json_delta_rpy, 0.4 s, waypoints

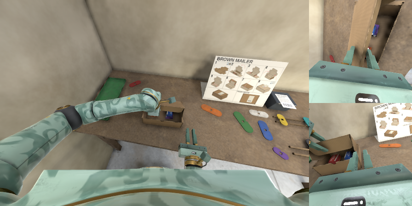R 304 -177 133, 99 -14 -9, -15 -99 -1, 17. L 448 -24 146, 47 -23 -85, -86 11 -50, 35. Base. Head 0 54. Camera 123 0 628, 58 0 -81, 0 -100 0

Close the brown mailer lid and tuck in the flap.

{"right": {"position": {"x": -11.9, "y": -26.8, "z": 10.5}, "rotation": {"roll": -0.3, "pitch": 0.0, "yaw": -0.1}}, "left": {"position": {"x": -13.2, "y": 2.9, "z": -31.3}, "rotation": {"roll": -2.0, "pitch": -14.6, "yaw": 0.1}, "grip": 0.31}, "base": {"forward": -0.2, "left": 0.1, "turn_left": 0.0}, "head": {"pan": 0.1, "tilt": 0.0}}
